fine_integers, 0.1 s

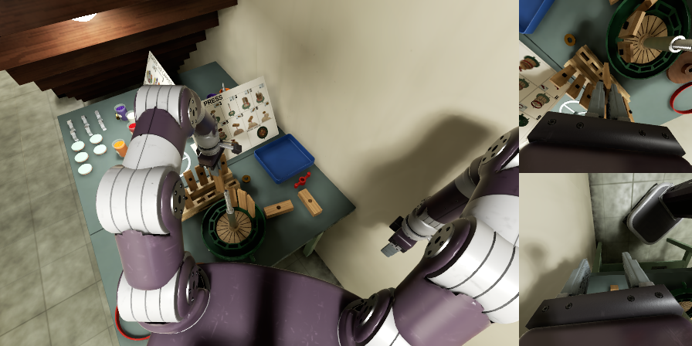R 339 -342 216, 0 0 -100, -78 63 1, 60. L 484 261 246, 0 0 -100, -99 12 0, 11. Base. Camera 14 13 973, 55 11 -82, 19 -98 0
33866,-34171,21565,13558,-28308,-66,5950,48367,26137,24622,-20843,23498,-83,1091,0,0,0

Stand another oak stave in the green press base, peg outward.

33857,-34185,21565,13559,-28311,-62,5950,46871,26507,24941,-25267,18647,-63,0,8,11,-4
